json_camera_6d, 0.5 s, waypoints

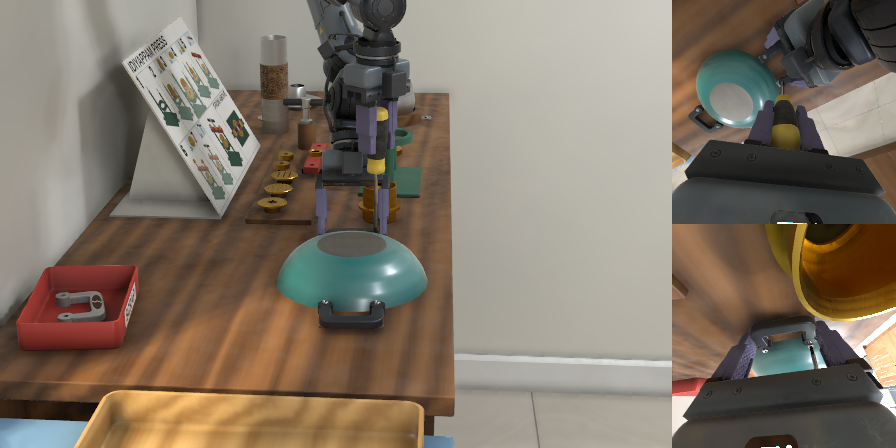R 26 8 1763, -1 99 -16, 100 0 -2, 85. L 61 -123 1685, 1 94 35, 72 -25 65, 30. Base. Camera 643, -1 -94 -35
{"right": {"position": [0.026, 0.008, 1.763], "rotation": [0.024, 0.163, 0.986, 1.000, 0.002, -0.025], "gripper": 0.085}, "left": {"position": [0.061, -0.123, 1.685], "rotation": [-0.694, -0.245, 0.677, 0.720, -0.245, 0.650], "gripper": 0.030}, "base": [0.000, 0.000, 0.000]}

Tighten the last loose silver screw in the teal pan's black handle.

{"right": {"position": [0.026, 0.009, 1.762], "rotation": [0.017, 0.163, 0.986, 1.000, -0.003, -0.017], "gripper": 0.075}, "left": {"position": [0.062, -0.128, 1.681], "rotation": [-0.466, -0.308, 0.829, 0.885, -0.166, 0.435], "gripper": 0.000}, "base": [0.000, 0.000, 0.000]}
